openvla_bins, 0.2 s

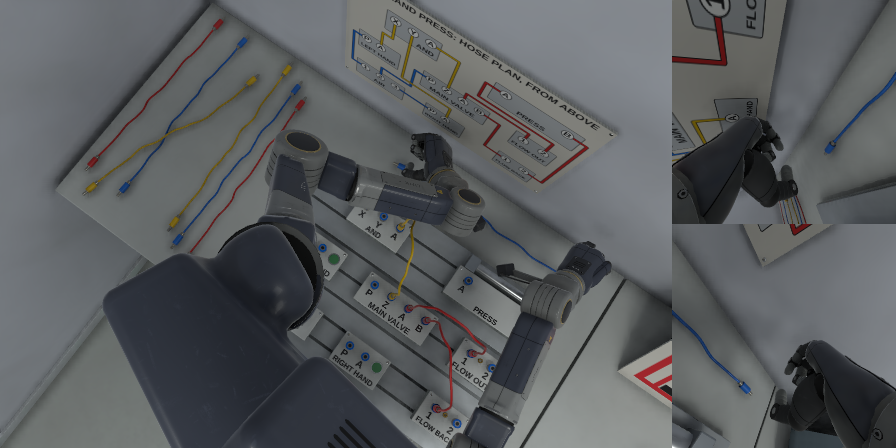R 493 99 1161, 44 32 84, 50 -86 7, 13, tips 17 27 107, 17 67 107, 7 44 74, -10 40 66, -21 39 60. L 154 -141 1205, -62 -14 77, -47 86 -22, 13, tips 17 -27 106, 17 -67 107, 7 -43 74, -10 -40 66, -22 -40 60. Base. Camera 1237, 0 -20 -98

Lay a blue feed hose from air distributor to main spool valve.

132 131 146 110 128 109 35 128 128 128 128 128 128 128 128 128 128 128 128 128 128 128 128 129 148 136 123 124 35 128 128 128 128 128 128 128 128 128 128 128 128 128 128 128 128 128 128
